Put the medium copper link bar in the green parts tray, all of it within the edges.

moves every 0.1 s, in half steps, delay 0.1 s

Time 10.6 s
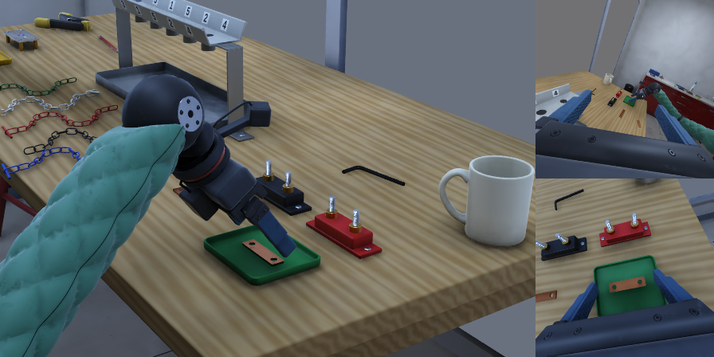C523 R498618494550581532555500416110e407633385 L425553615573507432433483427110e287559730

R472420483
R472424483
R475434485
R483456490
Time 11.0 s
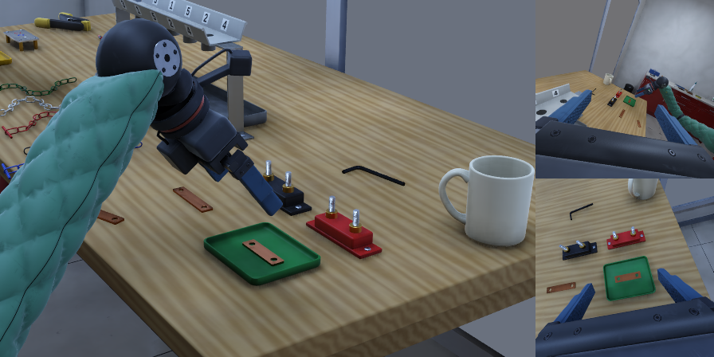C523 R492603490550581532555500416110e409627383 L425553615573507432433483427110e287559730

R486470495
R492484497
hold
hold
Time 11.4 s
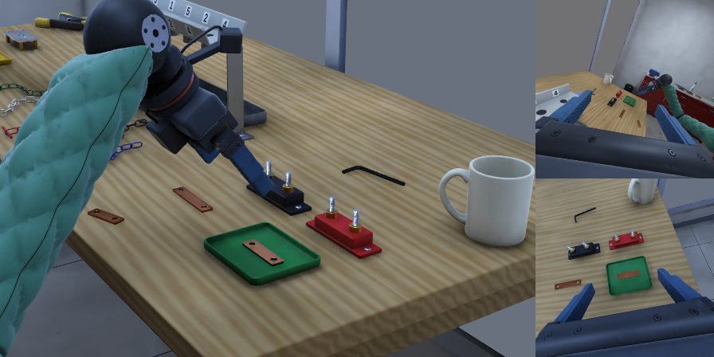C523 R491599489550581532555500416110e410626383 L425553615573507432433483427110e287559730

hold
hold
hold
hold
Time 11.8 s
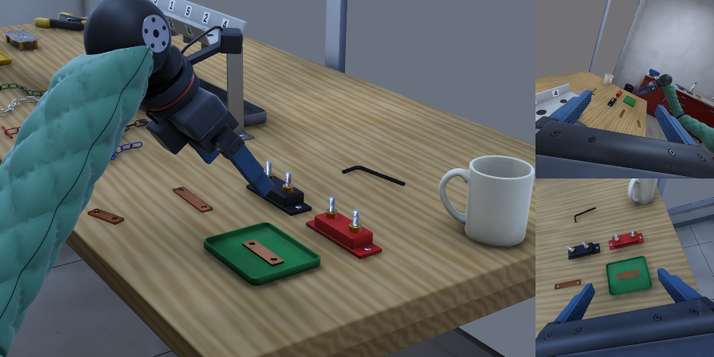C523 R491599489550581532555500416110e410626383 L425553615573507432433483427110e287559730

hold
hold
hold
hold
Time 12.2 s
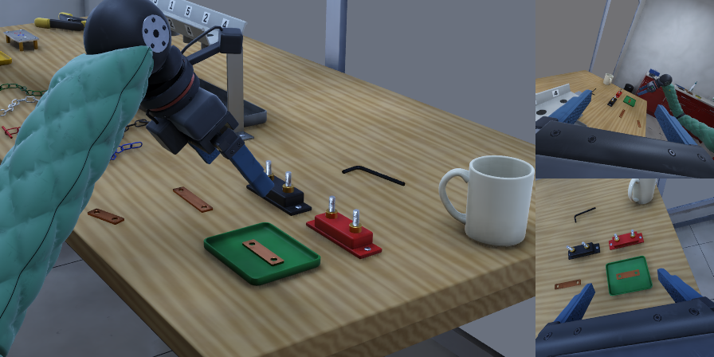C523 R491599489550581532555500416110e410626383 L425553615573507432433483427110e287559730

done
